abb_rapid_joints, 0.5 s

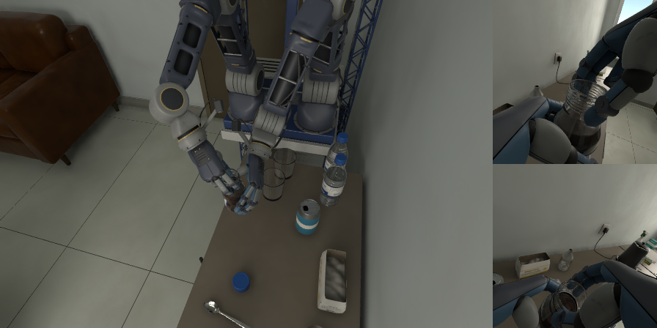R joints 6 19 5 99 49 52 -54, 695 -25 297, -23 36 -91, 85 53 0, 35, tips 12 15 104, 20 62 105, 3 63 105, -8 37 47. L joints 3 17 26 134 27 -39 49, 698 -30 238, 57 -64 -51, -74 -68 3, 81, tips 13 8 104, 18 -87 105, 3 -87 105, -11 -87 102. Torso joints 509. Camera 1054 145 804, -62 -22 -76, -27 96 -6
T_ROB_R: MoveAbsJ [6.5,18.9,4.5,98.6,49.3,52.2,-54.1], vmax, fine, tool0;
T_ROB_R: g_MoveTo 34.8;
T_ROB_R: Set_thumb [12.1,15.0,104.3];
T_ROB_R: Set_index [19.6,62.2,105.0];
T_ROB_R: Set_middle [3.1,62.6,105.4];
T_ROB_R: Set_ring [-8.3,36.6,47.1];
T_ROB_L: MoveAbsJ [2.8,17.4,25.6,134.0,27.4,-39.0,49.0], vmax, fine, tool0;
T_ROB_L: g_MoveTo 80.6;
T_ROB_L: Set_thumb [12.5,7.7,104.1];
T_ROB_L: Set_index [17.8,-86.6,105.1];
T_ROB_L: Set_middle [3.4,-86.8,105.3];
T_ROB_L: Set_ring [-10.5,-87.1,102.1];
Set_torso [508.8];

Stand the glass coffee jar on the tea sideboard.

T_ROB_R: MoveAbsJ [6.5,18.9,4.5,98.5,49.3,52.3,-54.0], vmax, fine, tool0;
T_ROB_R: g_MoveTo 19.6;
T_ROB_R: Set_thumb [14.6,51.6,90.5];
T_ROB_R: Set_index [17.8,44.4,100.0];
T_ROB_R: Set_middle [4.1,42.7,98.2];
T_ROB_R: Set_ring [-8.3,36.7,47.1];
T_ROB_L: MoveAbsJ [2.7,17.5,25.6,134.0,27.4,-39.1,49.0], vmax, fine, tool0;
T_ROB_L: g_MoveTo 68.0;
T_ROB_L: Set_thumb [12.7,-0.4,104.5];
T_ROB_L: Set_index [17.7,-79.0,105.4];
T_ROB_L: Set_middle [3.4,-79.5,105.3];
T_ROB_L: Set_ring [-10.5,-79.6,102.1];
